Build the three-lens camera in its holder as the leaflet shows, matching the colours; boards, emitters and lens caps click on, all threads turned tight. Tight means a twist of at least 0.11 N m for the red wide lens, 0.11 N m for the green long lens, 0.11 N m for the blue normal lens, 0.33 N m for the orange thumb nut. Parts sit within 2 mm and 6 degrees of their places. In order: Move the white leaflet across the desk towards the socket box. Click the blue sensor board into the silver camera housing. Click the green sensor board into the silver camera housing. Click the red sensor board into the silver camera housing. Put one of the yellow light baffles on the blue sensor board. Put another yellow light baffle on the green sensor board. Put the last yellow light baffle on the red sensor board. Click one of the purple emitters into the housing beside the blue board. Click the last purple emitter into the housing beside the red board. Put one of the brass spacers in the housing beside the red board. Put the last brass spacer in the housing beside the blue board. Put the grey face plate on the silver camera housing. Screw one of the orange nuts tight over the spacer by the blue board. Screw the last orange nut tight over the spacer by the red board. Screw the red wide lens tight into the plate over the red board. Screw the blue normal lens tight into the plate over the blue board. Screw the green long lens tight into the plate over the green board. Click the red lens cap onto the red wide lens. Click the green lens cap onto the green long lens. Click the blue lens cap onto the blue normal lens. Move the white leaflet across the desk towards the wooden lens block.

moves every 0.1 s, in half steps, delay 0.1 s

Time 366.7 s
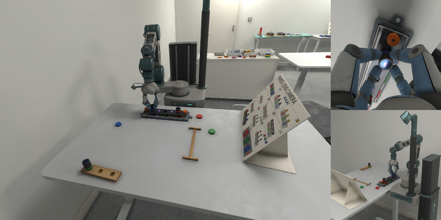C532 R469628467500600500564500577030t500475657i523500657m500524658r475500657e476529531

R501502498500596500500t500501500i499500499m500498499r501500500
R501500498500608500500t500503498i493500496m500493496r506500497
R500500500500610500500t500507497i487500494m500487494r511500495e496496498
R500500500498612499500t500509495i484500492m500484492r514500493
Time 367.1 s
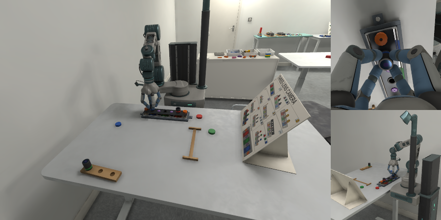C532 R470629467500600500597500523027t500477657i522500657m500523658r477500657e477529531

R500500500498612499500t500508496
R501500498501610498500i485500493
R501498498500610500500
R500498500500610500500
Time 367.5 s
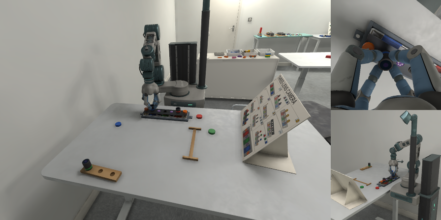C532 R470629467500600500577500436024t500478656i521500657m500522657r478500657e476529530

R500498500500612500500
R500498500500612500500
R500498500500610500500
R500498500498610499500
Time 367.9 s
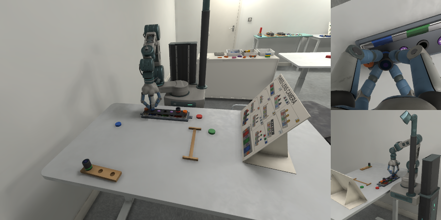C532 R470629467499600500506500400024t500478656i521500657m500522657r478500657e476529530

R499498502498610499500
R499498502500610500500
R500498500500612500500e494498498
R500498500500612500500
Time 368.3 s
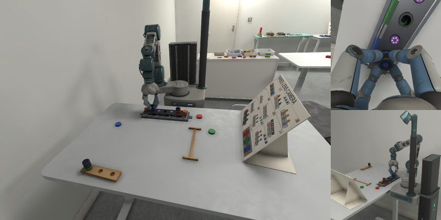C532 R470629467500600500439500421024t500478656i521500657m500522657r478500657e477529530

R499498502498610499500
R501498498498610499500
R500498500500610500500
R500498500500610500500
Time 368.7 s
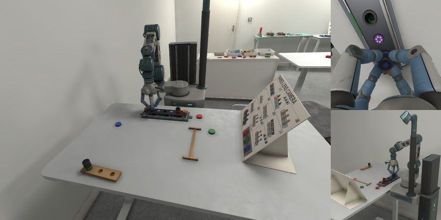C532 R470629467500600500400500501024t500479656i521500657m500522657r478500657e476529530

R500498500500612500500
R500498500498612499500
R500498500500610500500
R502498501500610500500
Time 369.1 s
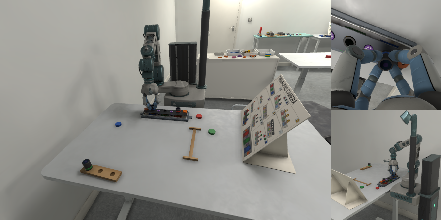C532 R469629467500600500426500567024t500479656i521500657m500522657r478500657e476529530

R502498501500602500500
R500498500500566500500
hold
hold
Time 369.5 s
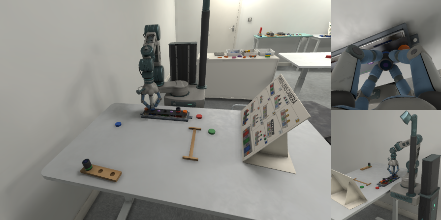C532 R469629467500600500485500599024t500478656i521500657m500522657r478500657e477529530

Rt500504498i490501496m501489495r509501496
Rm501489495
Rm501489495
Rm501490495
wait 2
R501496498500496500500t500502499i495500498m500495498r504500498
R500496500500490500500t500499500i501500500m500499500r501500500
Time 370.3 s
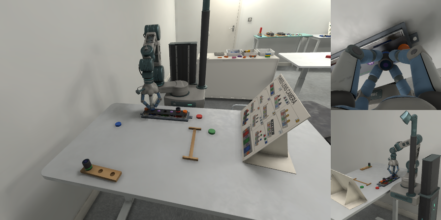C532 R469629467500600500486500599025t500478656i521500657m500522657r478500657e477529530

R500494500500476500500t500498500i502500500m500502500r498500500
R502494501500458500500t500496500i504500500m500504500r496500500
R500498500500430500500t500495500i507500500m500506500r494500500
R500500500500406500500t500495501m500506500
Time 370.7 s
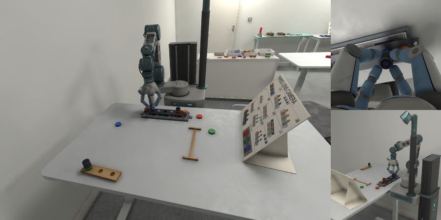C532 R470628467500600500462500593032t500474656i525500657m500525657r474500657e477529531

R500500500500394500500i504500500m500504500
R500500500500392500500
R500500500500394500500
R500500500500394500500
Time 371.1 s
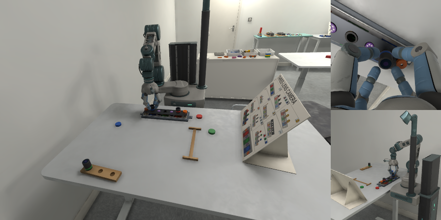C532 R470628467500600500408500540040t500471657i530500658m500530657r470500657e477529531

R500500500500392500500
R500500500500392500500
R500500500500394500500
R500500500502394501500
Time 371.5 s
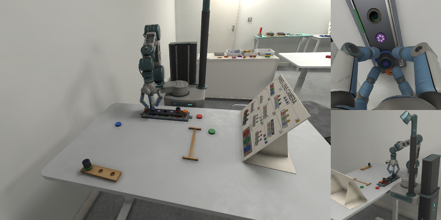C532 R470628467500600500411500454041t500471657i530500658m500530657r470500657e477529531

R500500500502394501500
R500500500500394500500
R500500500500392500500
R500500500500392500500
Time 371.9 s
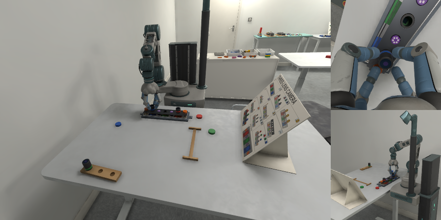C532 R470628467500600500462500408041t500471657i530500658m500530657r470500657e477529531

R500500500500394500500
R500500500500394500500
R500500500499392502500
R500500500499392502500
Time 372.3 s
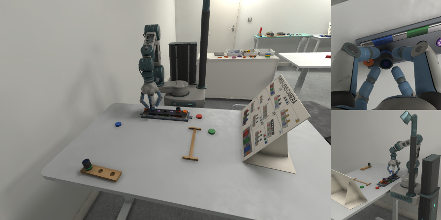C532 R470628467500600500539500408041t500471657i530500658m500530657r470500657e477529531

R500500500502394501500
R500500500502394501500
R500500500500394500500
R502498501500392500500
